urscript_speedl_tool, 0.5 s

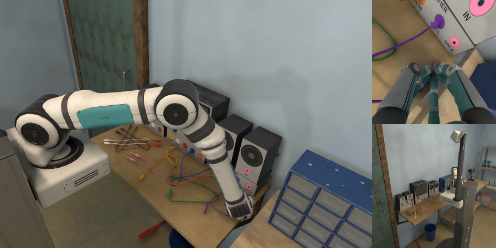R 284 816 655, 29 74 61, 76 20 -61, 16, tips 0 -16 147, 15 -5 147, 10 13 147, -9 12 146, -15 -5 147. Base. Camera 853, 4 55 83, 100 -7 0

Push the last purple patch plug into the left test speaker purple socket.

speedl(in_tool([-0.020, 0.007, 0.027, 0.01, 0.01, 0.00]), a=5)
rq_move(229)
set_thumb([0.000, 0.000, 0.000])
set_index([0.000, 0.000, 0.000])
set_middle([0.000, 0.000, 0.000])
set_ring([0.000, 0.000, 0.000])
set_little([0.000, 0.000, 0.000])
set_base([0.000, 0.000, 0.000])
